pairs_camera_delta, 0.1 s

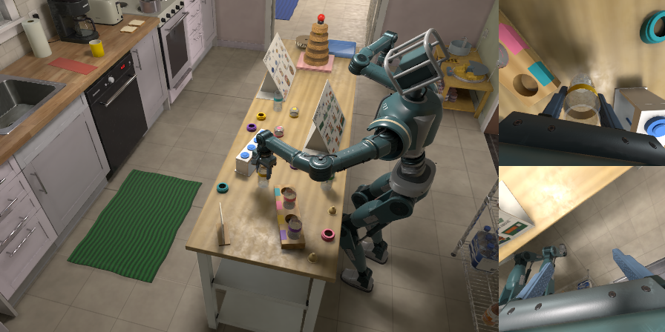R 742 -523 2128, 0 74 67, 56 -56 61, 110. L 66 35 1759, 0 74 67, -71 -48 52, 53. Base. Camera 1297, 0 -74 -67

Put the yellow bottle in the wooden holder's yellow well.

R: position x=+0 y=+0 z=+0 | L: position x=-3 y=+3 z=-37 rotation rx=+0.4 ry=+0.1 rz=-0.1 grip=-6 | base forward=+0 left=+0 turn_left=+0.0
